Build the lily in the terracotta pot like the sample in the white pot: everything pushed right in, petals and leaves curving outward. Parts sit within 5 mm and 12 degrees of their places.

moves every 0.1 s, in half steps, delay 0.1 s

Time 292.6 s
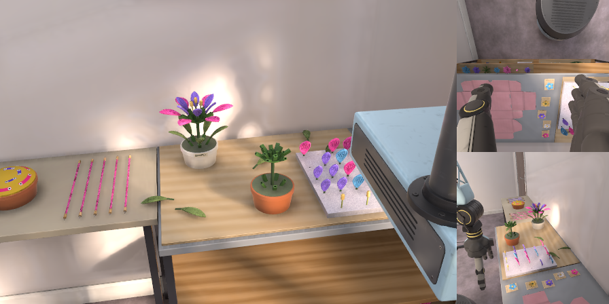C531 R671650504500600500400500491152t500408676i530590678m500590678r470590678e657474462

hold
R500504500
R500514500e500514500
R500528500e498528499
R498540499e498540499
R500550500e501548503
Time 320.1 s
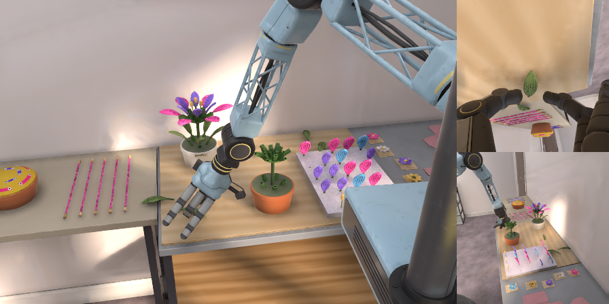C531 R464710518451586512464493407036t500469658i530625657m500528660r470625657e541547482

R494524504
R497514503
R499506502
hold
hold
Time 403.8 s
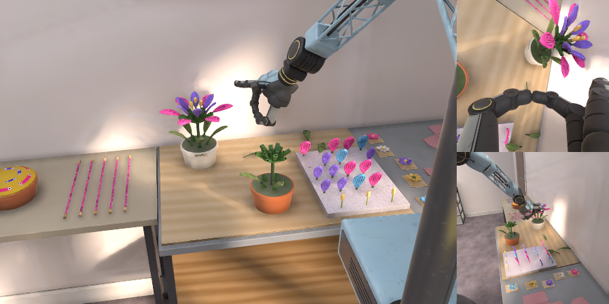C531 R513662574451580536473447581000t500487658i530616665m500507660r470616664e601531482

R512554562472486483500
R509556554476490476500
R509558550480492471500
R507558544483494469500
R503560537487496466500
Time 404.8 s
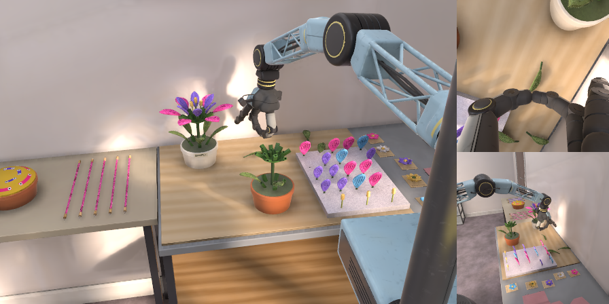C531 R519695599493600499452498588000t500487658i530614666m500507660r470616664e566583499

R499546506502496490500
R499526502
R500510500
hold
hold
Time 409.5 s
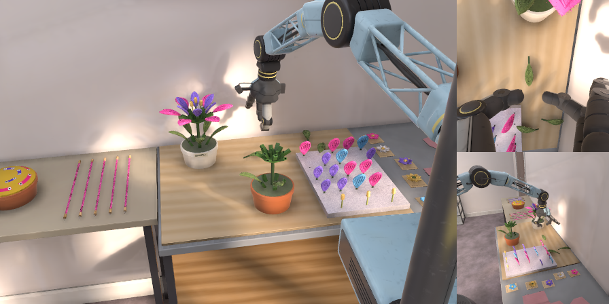C531 R519682600490599510494490599033t500471658i530617664m500527660r470621660e563567494

R506414501497570523500i500505496r500503497e517428472
R506422501494572524500i500505496
R506432501491572525500i500505496
R507442499489572526500
R507456499484570526500
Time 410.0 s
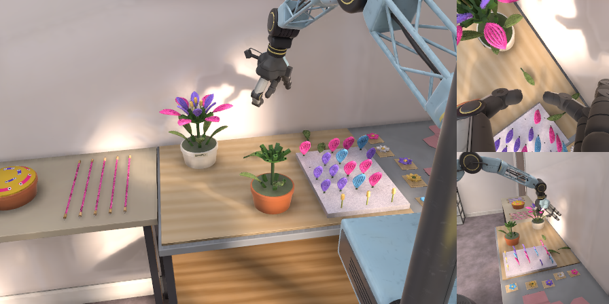C531 R521660600478596517557498582035t500470658i530623659m500528660r470625657e567548487

R506466501482570527500
R507478503478570525500i500502498
R506488501473570525500
R506502501470568524500
R506512501468568523500
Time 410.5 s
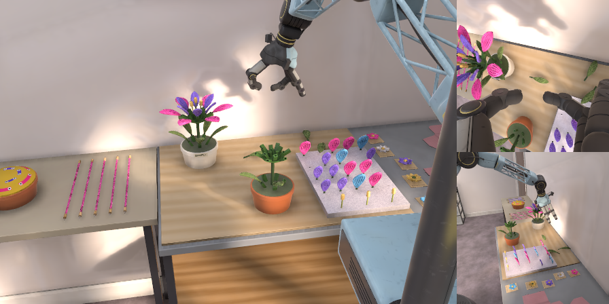C531 R522652600468593518592526529035t500470658i530623659m500528660r470625657e569543485

R504524500467566520500i500503497
R506534501463566519500
R505546502461564518500
R505560502459564514500
R504570502458562512500
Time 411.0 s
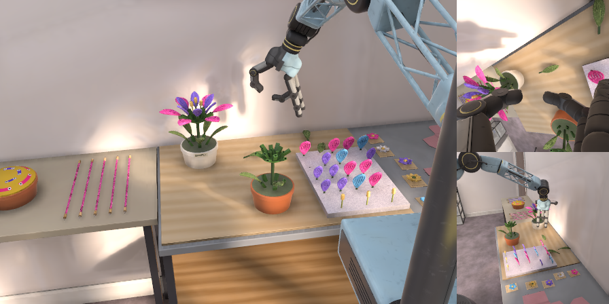C531 R523657600460591511585541468035t500470658i530622659m500528660r470625657e569550489

R500578500456560511500
R502586501455558508500
R499594502454554506500
R496600500455550504500
R494602499457548503500
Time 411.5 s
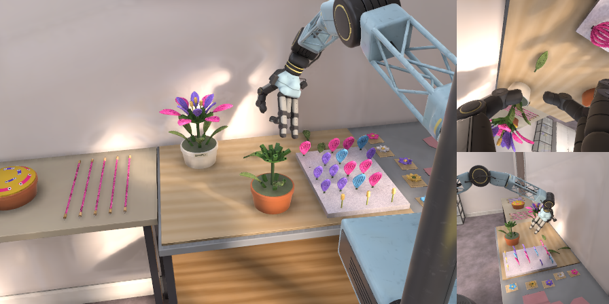C531 R523680600454589497545520413035t500470658i530622659m500528660r470625657e569572498

R494594499467536501500
R492584499480522500500
R492564499491510500500
R492542499
R496520500
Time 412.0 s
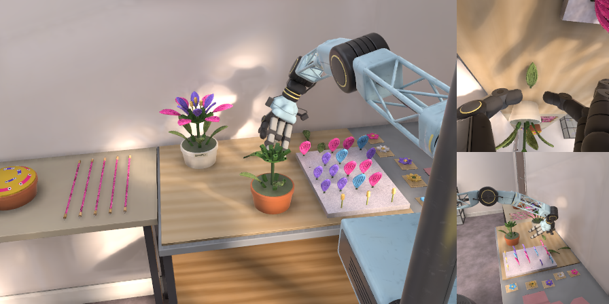C531 R521703600452587487519495402035t500470658i530622659m500528660r470625657e570599503

hold
hold
hold
hold
hold
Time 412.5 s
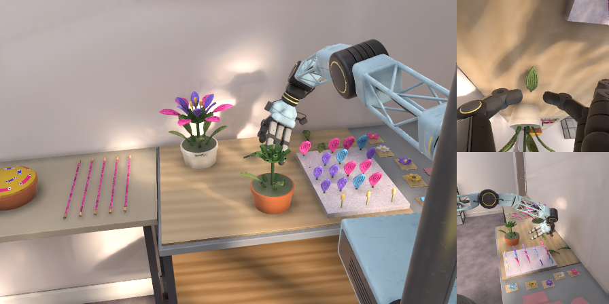C531 R521705600451586487519496402035t500470658i530622659m500528660r470625657e571602503

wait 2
R498508499
R496516498
R493526497
R490530498
R490532498
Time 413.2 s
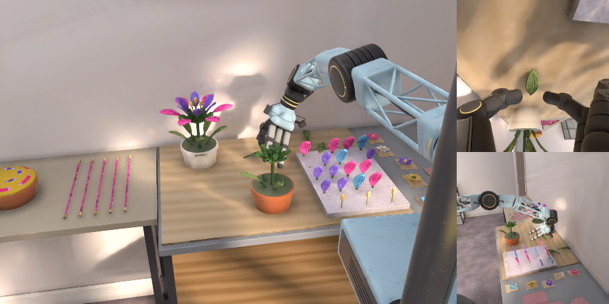C531 R520709599451586487519496402035t500470658i530622659m500528660r470625657e570604503

R490530498
R492524499
R496516500
Ri500502498
Ri500502498
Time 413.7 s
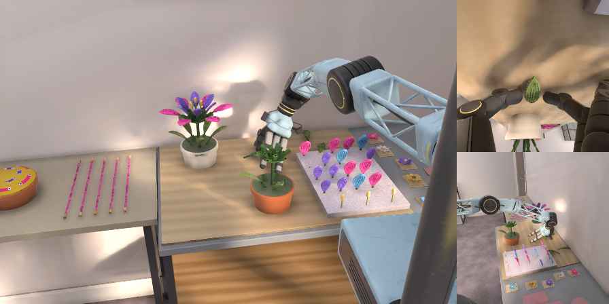C531 R518715599452586486519495402035t500470658i530624658m500528660r470625657e570612503

hold
Ri500503497
Rt500502500i500501498m500499500
Rt500505500i500501499m500495500
hold
Rt500504500m500495500
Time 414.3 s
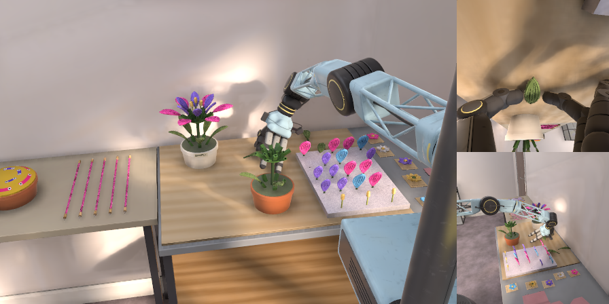C531 R518715599452587486519494402031t500472658i530624658m500526660r470625657e570613503

Rt500503500m500495500
Rm500499500
Rt500498500i500500499r500499501
Ri500499500r500497502
Ri500499501r500497503
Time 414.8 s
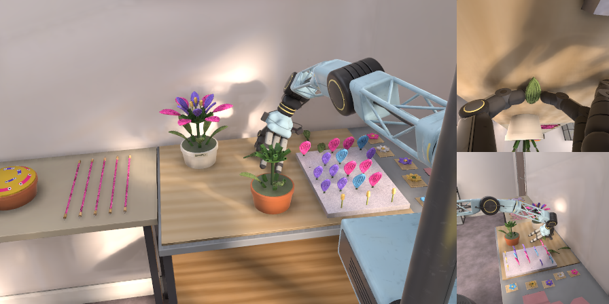C531 R518715599452587486519494402026t500474658i530624658m500523660r470625657e570613503

Rt500500499m500498500r500497503
Rt500501500
Ri500499501r500499501
R499500502
R499496502
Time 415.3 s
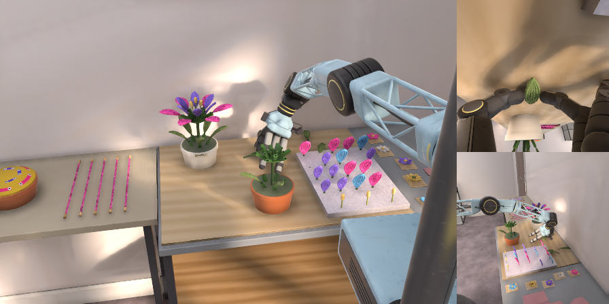C531 R518715599452587486519494402026t500473658i530624658m500522660r470621660e570613503

R499488502
R500480500t500501500
R500468500
R500460500m500499500
R499456502t500503500i500502498m500497500r500503497
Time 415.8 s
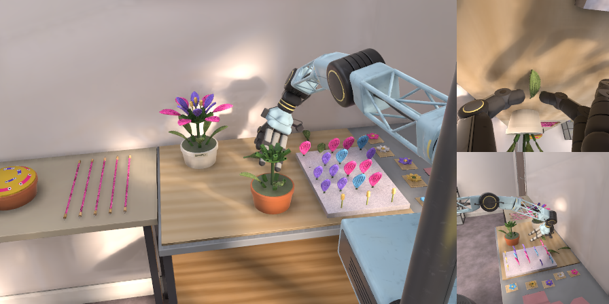C531 R517710599451586487519496402024t500474658i530623659m500522660r470622660e570607503

R500458500t500505500m500495500
R502466501t500505500m500495500
R502478501t500505500m500495500
Rt500504500m500495500
R500498500t500504500m500495500
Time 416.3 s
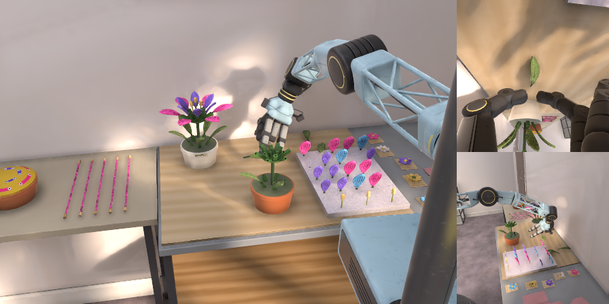C531 R518702599451586487519496402013t500479658i530622659m500516660r470622660e569599503

Rt500504500m500495500
Rt500504500m500495500
Rt500505500m500495500
Rt500505499m500496500
Rt500505499
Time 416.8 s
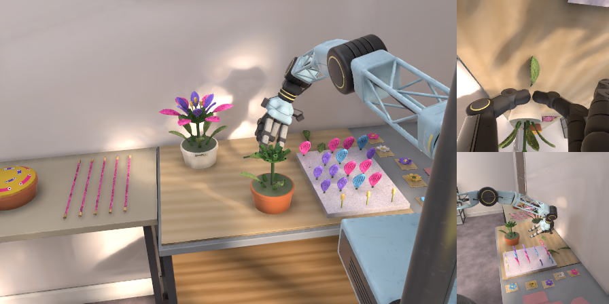C531 R518702599451586487519496402001t500484659i530622659m500509660r470622660e569599503

Rt500505499
Rt500505500
Rt500500499i500502498m500498499r500502498
Rt500500499i500501499
Rr500501499
Ri500501499
hold
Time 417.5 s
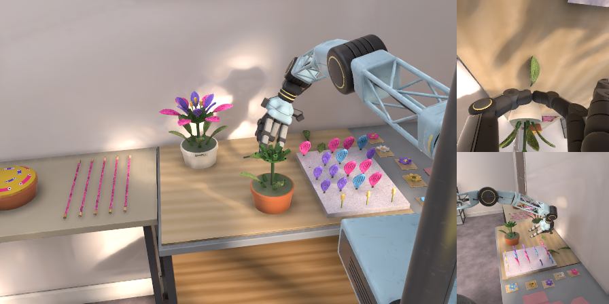C531 R518702599451586487519496402000t500487658i530621661m500508660r470620661e569599503

hold
R500482500504494500500t500502499i500501499m500497499r500502498
R500462500511484500500i500501499r500501499
R500444500521464503500i500500499r500501499
R501440498530446502500i500501499r500501499
R500436500534436502500
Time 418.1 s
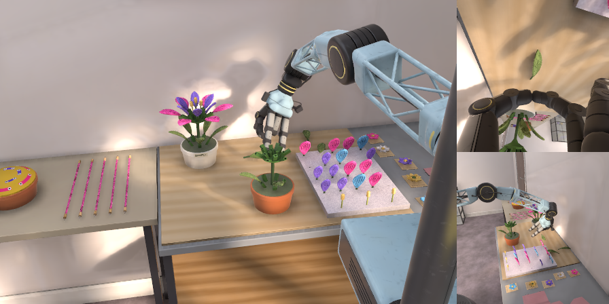C531 R518694599453587488536506407000t500487658i530617663m500507661r470618663e569592502

R498432499536432503500
R500432500536430503500i500503497
R500434500536428503500
R498436499534428502500
R500438500534428502500
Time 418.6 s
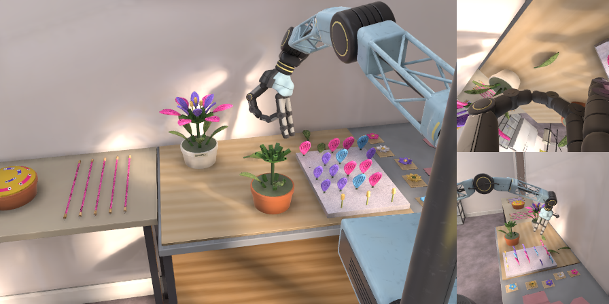C531 R518676599458590489582533452000t500487658i530615665m500507661r470616664e569579500

R500442500534426502500i500505496
R500446500531426503500
R500450500531426503500
R502456501530426500500
R503456499530426500500
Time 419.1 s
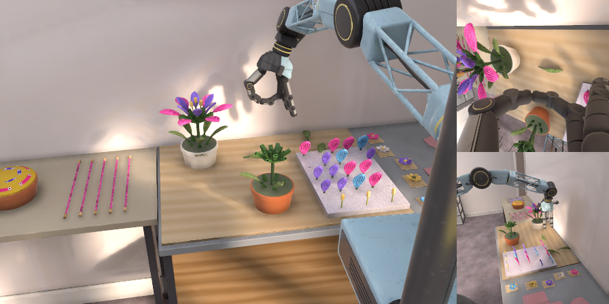C531 R518664599463592490591539516000t500487658i530616664m500507661r470616664e569570497

R498460499530424502500
R500466500528424501500
R500468500526424501500
R500472500526424501500
R501478498526424501500t500501499
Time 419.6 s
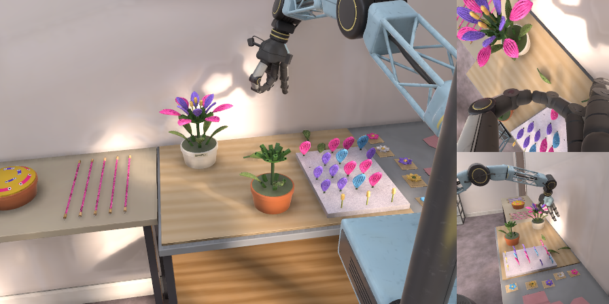C531 R518653599469595492551524583000t500487658i530616664m500507661r470616664e570565496

R500482500526424501500
R500484500524422500500
R500488500522422499500
R500494500522422499500
R501498498522422499500
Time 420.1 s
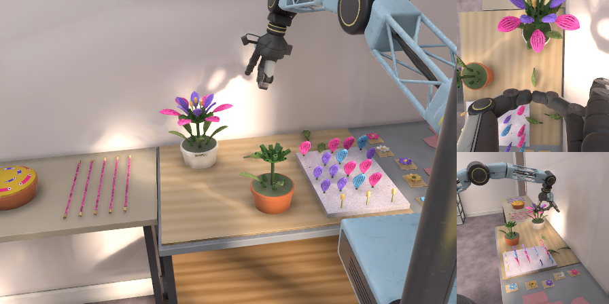C531 R518649599474596493484503599000t500487658i530616664m500507660r470616664e571564496

R501500498521422498500
R500504500519422497500
R501510503519422497500
R500516500519422497500
R501518498516420498500m500498499e495506498
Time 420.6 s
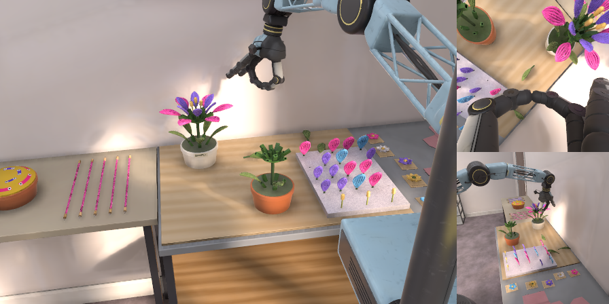C531 R518650600481598495423488563000t500487658i530616664m500507660r470616664e571564496

R501522498516420498500
R500526500515420496500
R502530501515422496500
R500534500512422497500
R500540500512420497500
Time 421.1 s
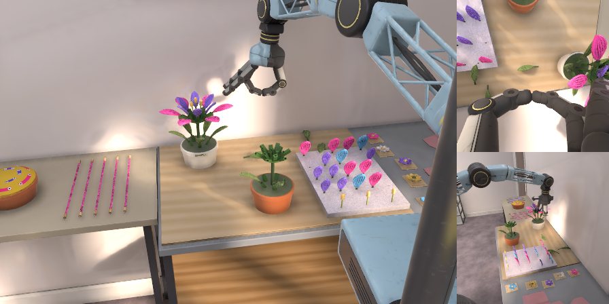C531 R519656599486599496401486501000t500487658i530616664m500507660r470616664e571566496

R500544500511420496500t500501499
R500548500511420496500
R500552500511420496500
R500558500509420495500
R498562499507420494500
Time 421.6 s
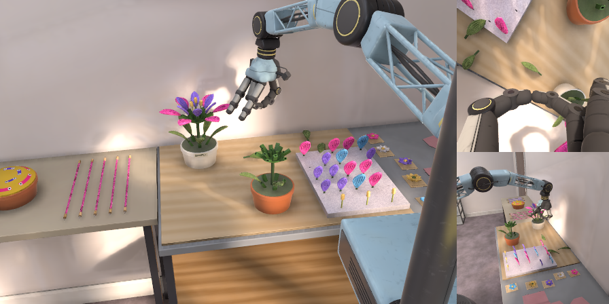C531 R519670600492600498431493428000t500487658i530616664m500507660r470616664e571573498

R498566499507422494500
R500570500506422496500
R502574501504422495500
R500578500504426495500
R499576497504444495500
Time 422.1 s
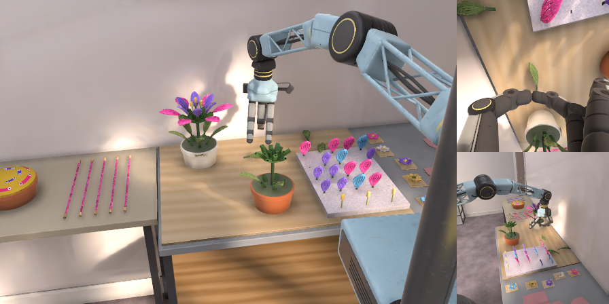C531 R519686600498600499488499401000t500487658i530616664m500507660r470616664e569584501

R501570498503466497500
R500556500501484498500
R499540502
R500518500
hold
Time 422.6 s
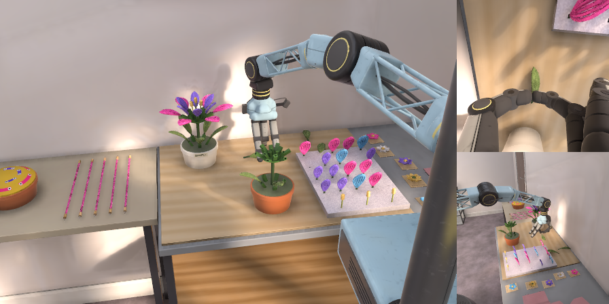C531 R519703600500600500518500402000t500487658i530616664m500507660r470616664e568596502

hold
hold
R500500500
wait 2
R500514496500502500500
R500528489
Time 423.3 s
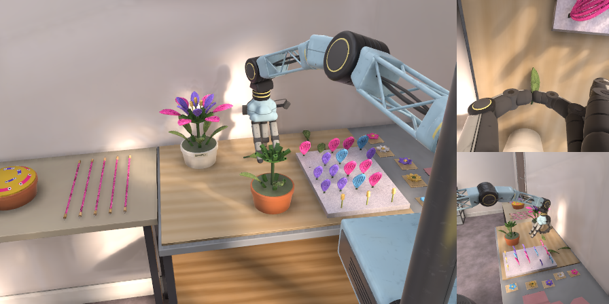C531 R519703600500600500517500401000t500487658i530616664m500507660r470616664e568596502

R499532487500502500500
R500524489
R501518494
R501516498t500502499
R501510503
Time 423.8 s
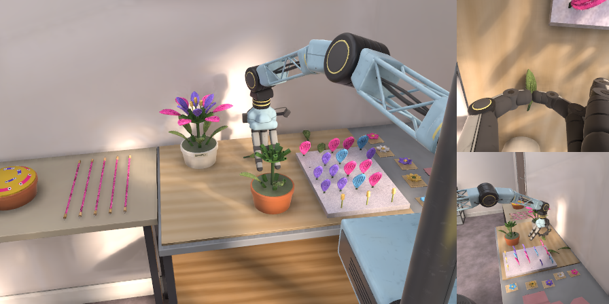C531 R519710597500600501516500401000t500487658i530616664m500507660r470616664e568597502

R499506506
R499504508
R499504508
R499504508t500501500
R499506506
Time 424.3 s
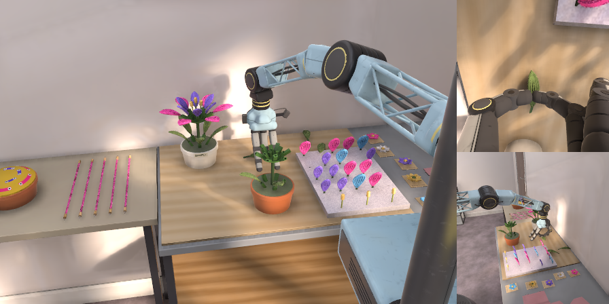C531 R519711599500600500516500401000t500487657i530616664m500507660r470616664e567601502

hold
R502504501
hold
hold
hold
R500498500
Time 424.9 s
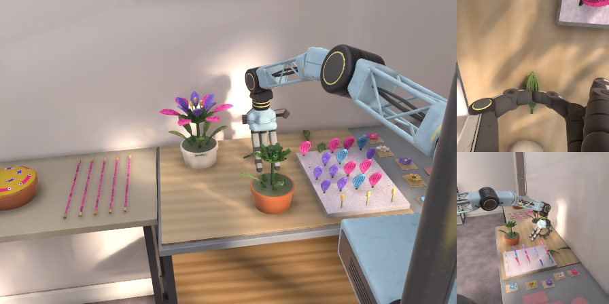C531 R519712600500600500516500401000t500487658i530616664m500507660r470616664e566604502

R500496500
R500492500
R500488500
R500482500
R500472500
